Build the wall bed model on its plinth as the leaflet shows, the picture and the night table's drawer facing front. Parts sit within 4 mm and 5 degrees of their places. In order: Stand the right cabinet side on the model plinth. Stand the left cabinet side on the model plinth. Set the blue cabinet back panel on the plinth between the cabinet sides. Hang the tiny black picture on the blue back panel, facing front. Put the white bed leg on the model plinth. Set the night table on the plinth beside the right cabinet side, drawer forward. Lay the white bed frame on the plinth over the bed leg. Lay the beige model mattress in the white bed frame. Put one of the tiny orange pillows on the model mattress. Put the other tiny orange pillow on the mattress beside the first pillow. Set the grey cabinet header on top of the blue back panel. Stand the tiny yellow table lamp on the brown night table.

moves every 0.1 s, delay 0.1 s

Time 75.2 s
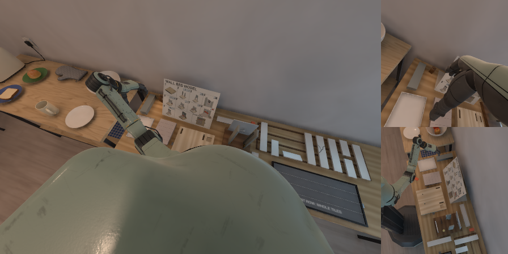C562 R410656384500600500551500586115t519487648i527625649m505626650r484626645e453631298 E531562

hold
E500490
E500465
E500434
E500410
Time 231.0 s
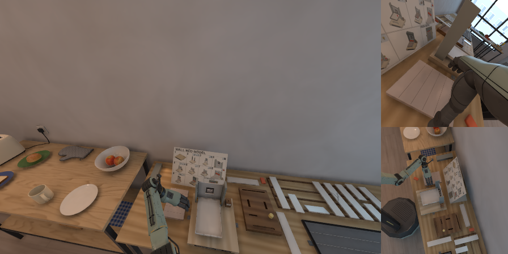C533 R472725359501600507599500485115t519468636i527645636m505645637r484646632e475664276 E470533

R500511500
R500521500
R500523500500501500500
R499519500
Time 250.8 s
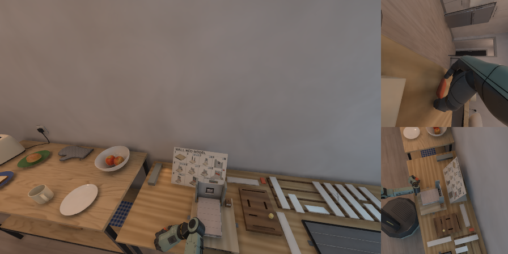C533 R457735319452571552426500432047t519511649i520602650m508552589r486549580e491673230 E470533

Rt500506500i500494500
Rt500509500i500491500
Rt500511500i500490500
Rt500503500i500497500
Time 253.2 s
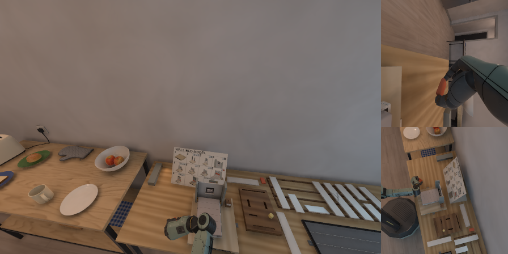C533 R474718329467572561412500453033t519520649i520591650m508553576r486551568e489673230 E470533

R536484520499517499500
R538487520499517499500
R539489520500517499500
R540492520500517499500
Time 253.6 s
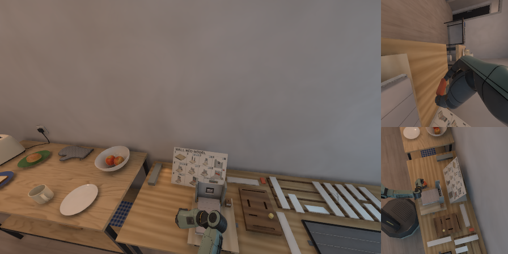C533 R491711338484573566403500477033t519520649i520591650m508553576r486551568e490673235 E470533

R539494519499516499500
R538496518499515498500
R536498518499515498500
R528502519500512499500
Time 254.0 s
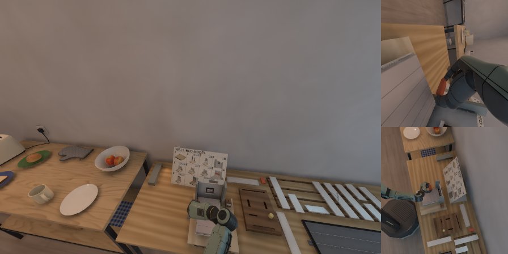C533 R509708346502574567400501502033t519520649i520591650m508553576r486551568e493673240 E470533

R520507519500508499500
R511509518
R504510515
R501506508
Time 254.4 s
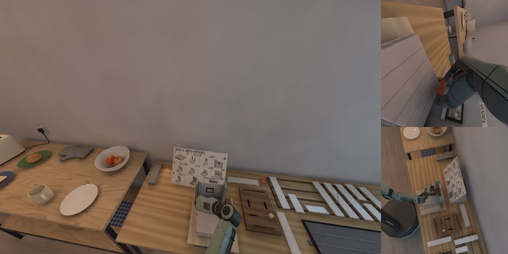C533 R519711355511575565401501514033t519520649i520591650m508553576r486551568e497673245 E470533

hold
hold
hold
R500504501
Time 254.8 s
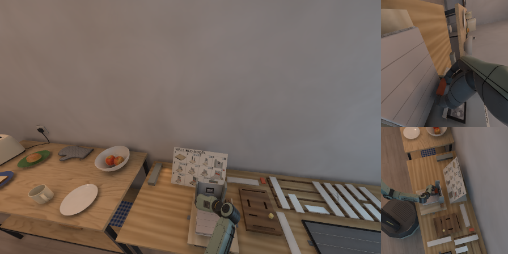C533 R520712357511575566401502514033t519520649i520591650m508553576r486551568e498673247 E470533

R500507503
R500507502
R501506501
R500504500
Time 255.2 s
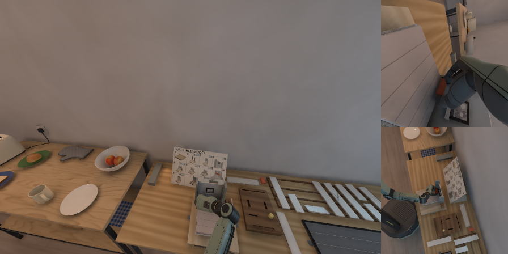C533 R520714357511575566401502514033t519520649i520591650m508553576r486551568e498673247 E470533

hold
hold
hold
Rt500505499i500495499
Rt500501500i500499500
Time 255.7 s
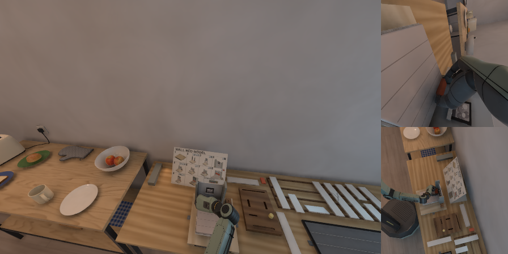C533 R520715357511575566401502514033t519520649i520591650m508553576r486551568e498673247 E470533

Rt500499500i500501500
hold
Rt500499500i500501500
Rt500499500i500501500
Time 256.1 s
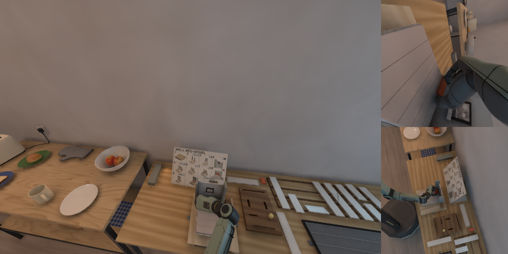C533 R520715357511575566401502514035t519519649i520592650m508553576r486551568e498673247 E470533

Rt500496500i500504500
hold
Rm500499504r500499503
Rt500499500m500500507r500499506
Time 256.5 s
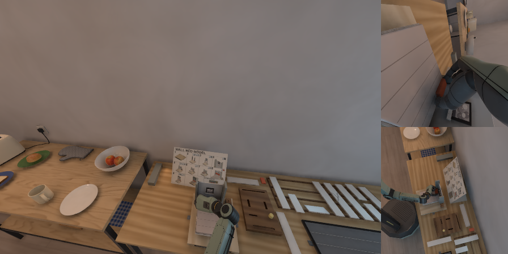C533 R520715357511575566401502514038t519517649i520595650m508553576r486551568e498673247 E470533

R500497497m500500507r500497508
R499491491m500500507r500499507
R498485485t500501500m500500506r500499506
R497481482m500500505
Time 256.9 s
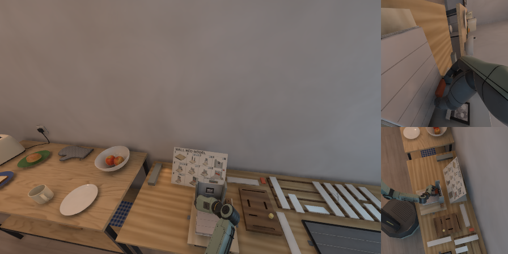C533 R520714355511575566401502514041t519515649i520596650m508553584r486548576e497673246 E470533

R495479476m500500503
R493478469
R491479464
R491479463
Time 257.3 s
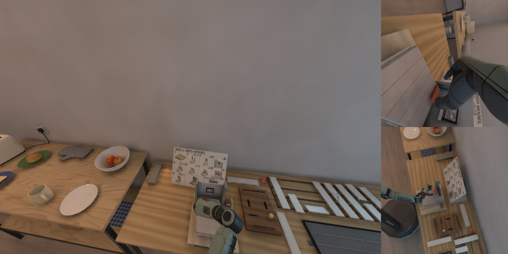C533 R518704345511574566401502514040t519515649i520596650m508553589r486548579e492673238 E470533

R492482467
R494486475
R496492485
R498497495
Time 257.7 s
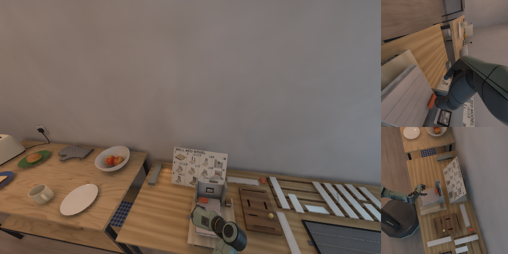C533 R515697332511574566401502515040t519516649i520596650m508553589r486548579e485673230 E470533

hold
hold
hold
B501500497
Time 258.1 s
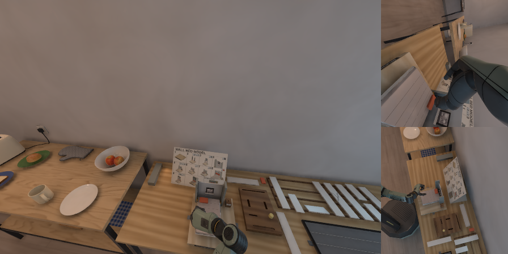C533 R514696329511575566401502514040t519516649i520596650m508553589r486548579e484673229 E470533

B506500488
R500500500 B513500476
R500501501 B520499464
R500501502 B525499454
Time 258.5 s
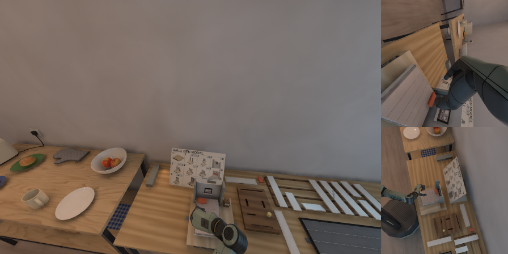C533 R513695330511574566401502514040t519516649i520596650m508553589r486548579e484673230 E470533

B528499448
R501500500500501500500 B530498443
B531498441
B531498444
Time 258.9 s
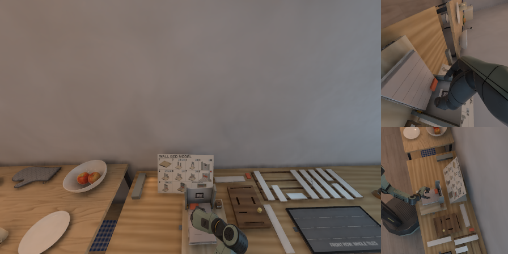C533 R514696329511575566401502515040t519516649i520596650m508553589r486548579e484673229 E470533

B528499449
B524499456
B519499464
R500499499 B513499475
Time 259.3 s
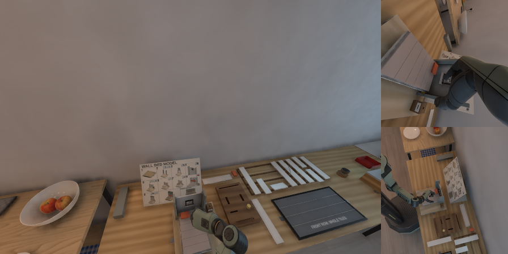C533 R514696329512575566401502515040t519516649i520596650m508553589r486548579e485673228 E470533

B506500489
hold
hold
R503484499t500498500i500503500
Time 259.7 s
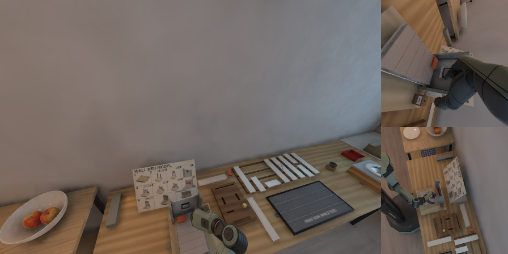C533 R514696329511575566401502515040t519516649i520596650m508553589r486548579e484673228 E470533

R506467500500501500500t500495500i500505500
R508456501
R510452503500503500500
R516455512500507500500
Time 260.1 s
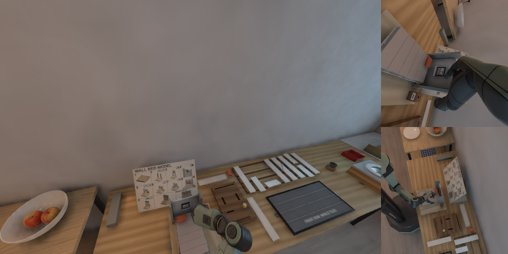C533 R516683329512574566401502516046t519512649i520600650m508553589r486548579e488673233 E470533

R522462524500511500500
R525474534501515500500
R527485541501517499500
R527493544501518499500
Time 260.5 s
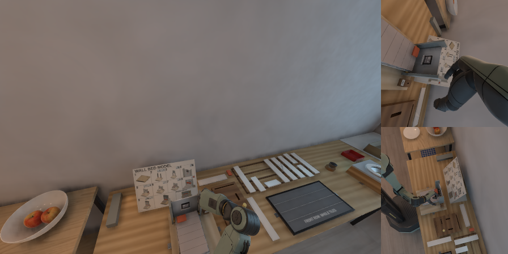C533 R524667336521574564404502529047t519511649i520601650m508553589r486548579e499673245 E470533

R527498544502518499500
R526502544502518499500
R526505546502518499500
R526508547502517499500
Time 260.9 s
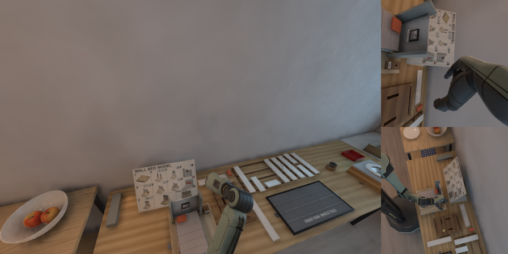C533 R538665358539574555417502556047t519511649i520601650m508553589r486548579e505671256 E470533

R525510546502516499500
R525511546502515499500
R525512546502514498500
R524514546502513498500
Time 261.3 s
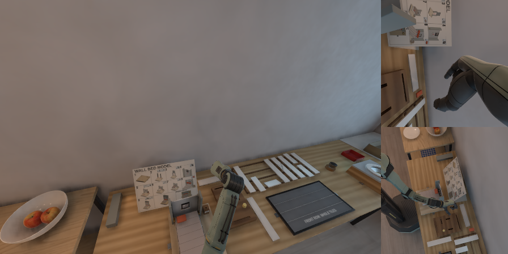C533 R550669378552573544434501575047t519511649i520601650m508553589r486548579e508668268 E470533

R523516545501513499500
R523518545501513499500
R523518545502512499500
R522517543502511499500
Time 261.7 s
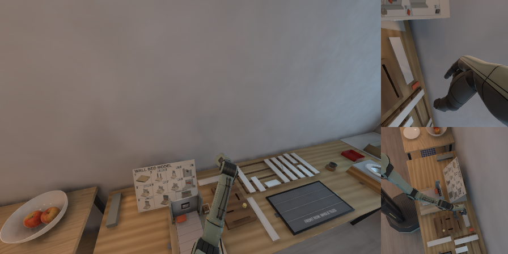C533 R561675398561572533451501587047t519511649i520601650m508553589r486548579e512661281 E470533

R521516540501510499500
R518516536501509499500
R516514533501508499500
R515512529501507499500
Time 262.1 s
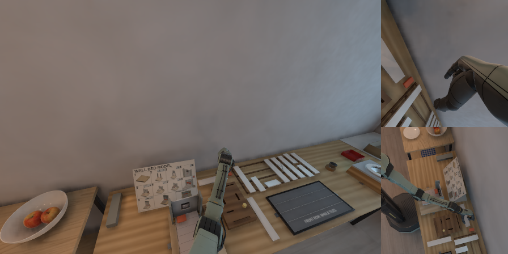C533 R571682416566572524466501594047t519511649i520601650m508553589r486548579e515652296 E470533

R512510523501506499500
R509509516501504499500
R505506508
hold
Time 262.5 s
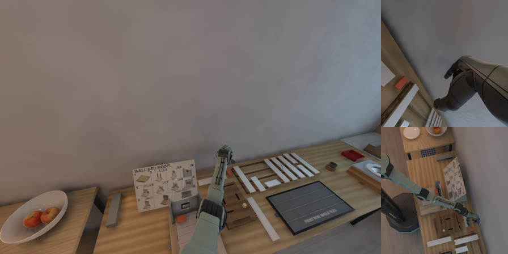C533 R576686426568571518475500597047t519511649i520601650m508553589r486548579e518641307 E470533

hold
hold
hold
hold
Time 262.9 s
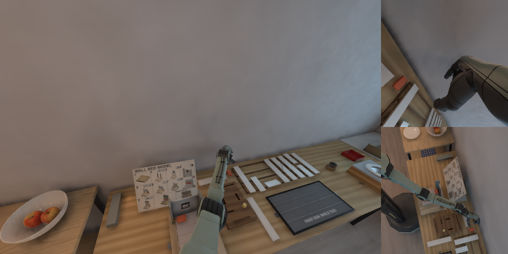C533 R577686427569571518475500597047t519511649i520601650m508553589r486548579e518641308 E470533

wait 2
R499501500
R499505500e500503501
R500510500e500510501
R499516500e500517501
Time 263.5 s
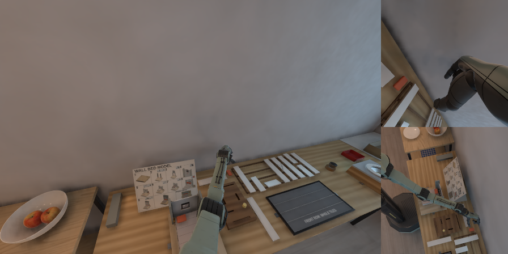C533 R577687427569570518475500597047t519511649i520601650m508553589r486548579e518641308 E470533

R499521500e500519501
R500524500e500518501
R500521500e500518501
R500519500e500519501
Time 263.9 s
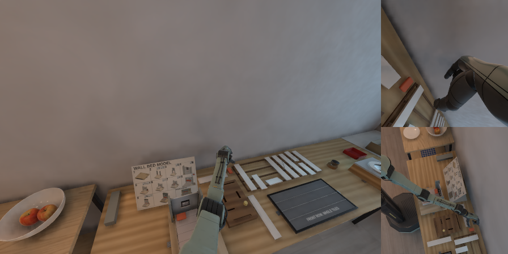C533 R576689427569570518475500597047t519511649i520601650m508553589r486548579e518641308 E470533

R500519500e500519501
R500518500e500519501
R500518500e500519500
R499518500e500519500
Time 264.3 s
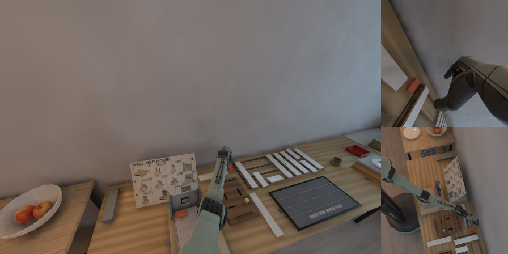C533 R577689427569570518475500597047t519511649i520601650m508553589r486548579e518641308 E470533

R499519500e500519500
R500519500e500519500
R500519500e500519500
R500517500e500519500
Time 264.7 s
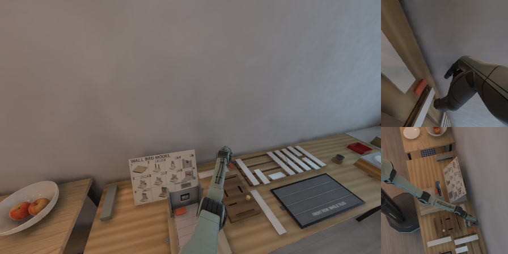C533 R576689427569570518475500597047t519511649i520601650m508553589r486548579e518641308 E470533

R500518499e500519500
R500518499e500518500
R500517500e500518501
R500515500e500519501
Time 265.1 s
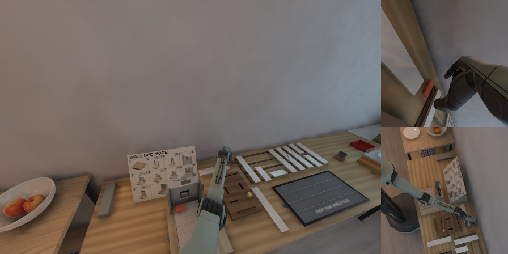C533 R577689427569570518475500597047t519511649i520601650m508553589r486548579e518641308 E470533

R500512500e500519500
R500506500e500511500
Re500503501
hold
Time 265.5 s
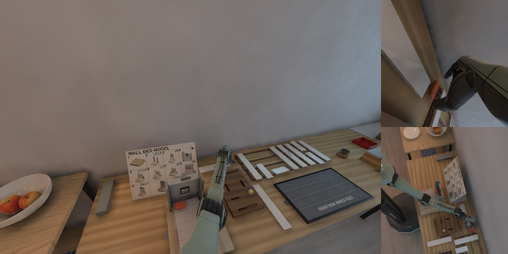C533 R577687427569571518475500597047t519511649i520601650m508553589r486548579e518641307 E470533

hold
hold
R504510501
R508518502
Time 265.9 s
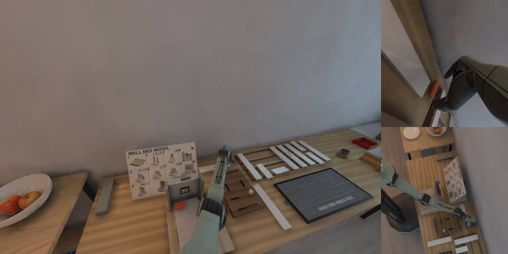C533 R577687427569570518475500597047t519511649i520601650m508553589r486548579e518641308 E470533

R509519502499499500500
R507515503
R504509501
R501502500
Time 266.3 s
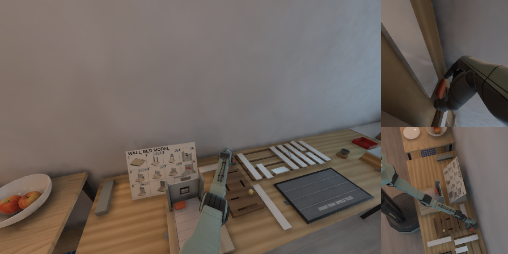C533 R580695428569571518474501597047t519511649i520601650m508553589r486548579e521637310 E470533

hold
Rt500503500i500498500
Rt500506500i500494500
R501500499t500509500i500491500
Rt500510500i500490500
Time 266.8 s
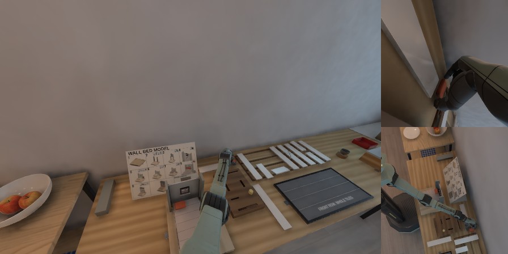C533 R580695428568571518474501597044t519513649i520599650m508553589r486548579e521637311 E470533

Rt500503500i500497500
R499500500t500498500
Rt500502500i500497500
Rt501507499i501492499m500500497r500501497
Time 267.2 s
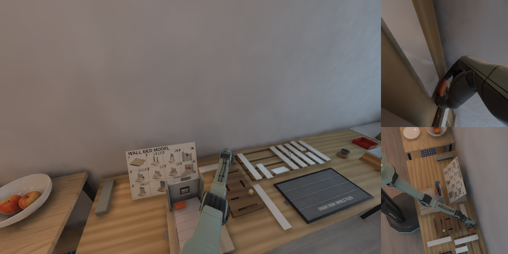C533 R580695428568571518474501597035t519519649i520593650m508553589r486548579e521637310 E470533

Rt501511499i501489499m500500496r500500496
hold
R500499500t500510499i501489499m500500496r500500497
R500494500m500500496r500500497
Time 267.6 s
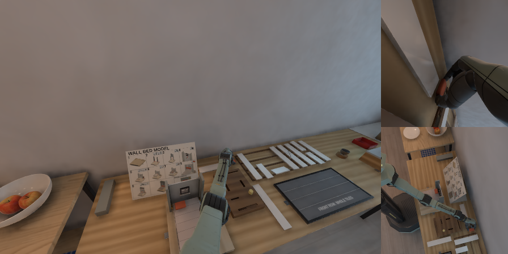C533 R580695428568571518474501597032t519520649i520590650m508553585r486548576e521637310 E470533

R500488500m500500496r500501497
R500483500t501511499m500500496r500501497
R500482500m500500496r500501497
R500489500
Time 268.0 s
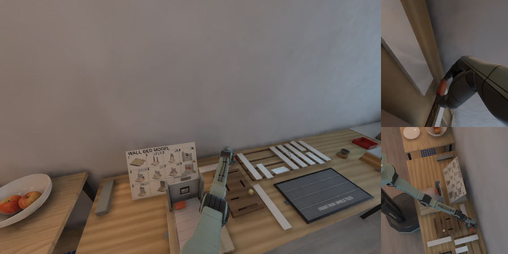C533 R580690428568571518474501597033t519520649i520590650m508553581r486549572e521638310 E470533

R500497500m500501497r500501497
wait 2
Rm500501499r500502499
R500499500
R500498500
hold
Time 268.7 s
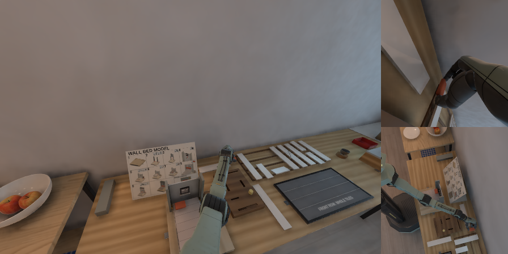C533 R580687428568571518474501597033t519520649i520590650m508554576r486552568e521638310 E470533

hold
R500500500
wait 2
R500496500e500496500
R500490500e500490500
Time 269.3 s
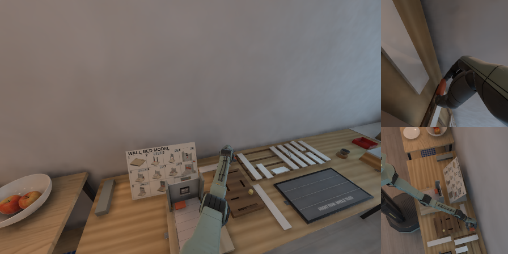C533 R580687428568571518474501597033t519520649i520590650m508555576r486552568e521638310 E470533

R500483500e500484500
R500478500e500481500
R500475500e500480500
R500477499e500480499
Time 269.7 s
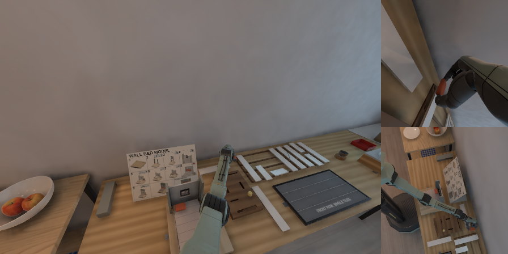C533 R580686428569571518474500597033t519520649i520590650m508555576r486552568e521638310 E470533

R500480499e500480499
R500481500e500480500
R500480500e500480500
R499480500e500480500
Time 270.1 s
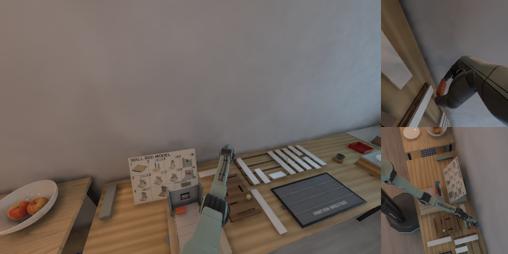C533 R581685428568571518474501597033t519520649i520590650m508555576r486552568e521638310 E470533

R499479500e500480500
R500480500e500480500
R500481500e501480500
R500481500e500480500
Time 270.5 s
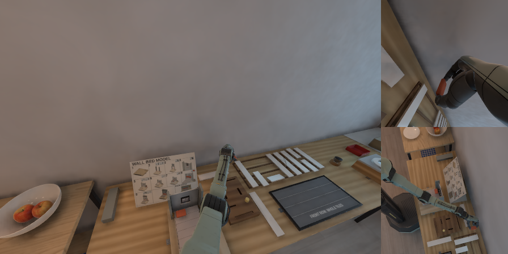C533 R580685428568571518474501597033t519520649i520590650m508555576r486552568e521637310 E470533

R500481500e500480500
R500483500e500480500
R500489499e501483500
hold
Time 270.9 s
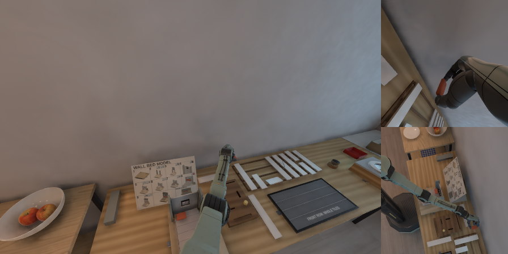C533 R580686428568571518474501597033t519520649i520590650m508555576r486552568e521637310 E470533

R500500500
hold
hold
hold
